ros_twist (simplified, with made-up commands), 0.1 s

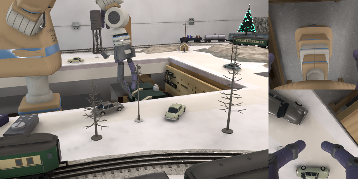R 351 -419 75, 12 -12 -98, 70 71 0, 25, tips 0 -21 146, 0 20 147. L 346 -4 269, 0 0 -100, 0 -100 0, 126, tips 0 75 146, 0 -74 147. Camera 150 -1171 315, 26 92 -30, 96 -28 -2

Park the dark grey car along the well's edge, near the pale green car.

right_twist: {linear: {x: -0.068, y: -0.011, z: 0.051}, angular: {x: 0.04, y: 0.18, z: 1.03}}
right_gripper: {position: 0.040}
right_thumb: {thumb_x: 0.000, thumb_y: -0.089, thumb_z: 0.000}
right_index: {index_x: 0.000, index_y: 0.088, index_z: 0.000}
left_twist: {linear: {x: 0.000, y: 0.000, z: 0.000}, angular: {x: 0.00, y: 0.00, z: 0.00}}
left_gripper: {position: 0.126}
left_thumb: {thumb_x: 0.000, thumb_y: 0.000, thumb_z: 0.000}
left_index: {index_x: 0.000, index_y: 0.000, index_z: 0.000}
